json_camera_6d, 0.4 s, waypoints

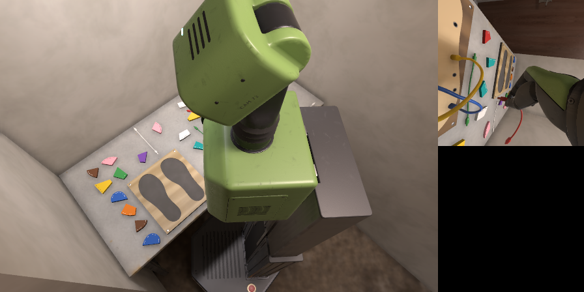R -29 -89 1173, -82 16 55, -14 87 -47, 0, tips 15 40 125, 16 55 126, 7 44 67, -10 42 59. Base. Camera 1105, 1 -49 -87
{"arm": {"position": [-0.029, -0.089, 1.173], "rotation": [0.553, 0.467, 0.690, -0.143, 0.869, -0.474], "gripper": 0.000, "thumb": [0.015, 0.040, 0.125], "index": [0.016, 0.055, 0.126], "middle": [0.007, 0.044, 0.067], "ring": [-0.010, 0.042, 0.059]}, "base": [0.000, 0.000, 0.000]}

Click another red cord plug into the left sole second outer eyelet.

{"arm": {"position": [-0.006, -0.097, 1.168], "rotation": [0.449, 0.258, 0.855, -0.016, 0.959, -0.281], "gripper": 0.000, "thumb": [0.015, 0.047, 0.123], "index": [0.017, 0.049, 0.124], "middle": [0.007, 0.044, 0.067], "ring": [-0.010, 0.042, 0.059]}, "base": [0.000, 0.000, 0.000]}
